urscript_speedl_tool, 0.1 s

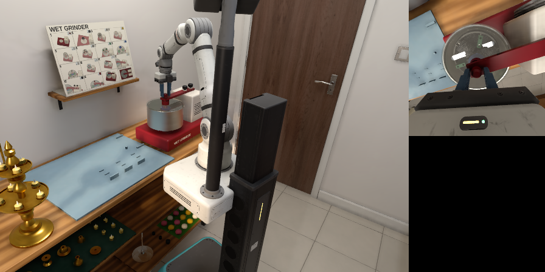R -180 549 1543, 0 100 0, 76 0 65, 32. Base. Camera 1611, 3 46 89, 100 -6 0

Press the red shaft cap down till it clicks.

speedl(in_tool([0.000, 0.000, 0.000, 0.00, 0.00, 0.00]), a=5)
rq_move(181)
set_base([0.000, 0.000, 0.00])
